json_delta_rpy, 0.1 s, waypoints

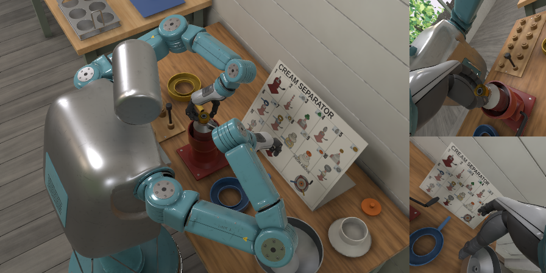R 421 -240 263, 0 0 -100, 100 0 0, 96, tips 15 -12 123, 21 106 124, 4 106 125. L 393 8 220, -1 -1 -100, 89 -45 -1, 31, tips 15 -23 124, 21 -69 125, 4 -70 124. Base. Camera -68 -804 1333, 30 53 -80, 86 -51 -1

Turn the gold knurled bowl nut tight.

{"right": {"position": {"x": 0.3, "y": 0.1, "z": 0.7}, "rotation": {"roll": 0.1, "pitch": 0.2, "yaw": 0.1}, "thumb": {"thumb_x": 0.0, "thumb_y": 0.1, "thumb_z": 0.0}, "index": {"index_x": 0.0, "index_y": -0.1, "index_z": 0.0}}, "left": {"position": {"x": 2.0, "y": -0.1, "z": -0.2}, "rotation": {"roll": 0.3, "pitch": -0.5, "yaw": -37.9}, "grip": 0.17, "thumb": {"thumb_x": 1.5, "thumb_y": -12.7, "thumb_z": -2.9}, "index": {"index_x": -0.3, "index_y": 5.8, "index_z": -1.3}, "middle": {"middle_x": 0.2, "middle_y": 2.2, "middle_z": -0.7}}, "base": {"forward": -0.4, "left": 0.2, "turn_left": 0.0}}
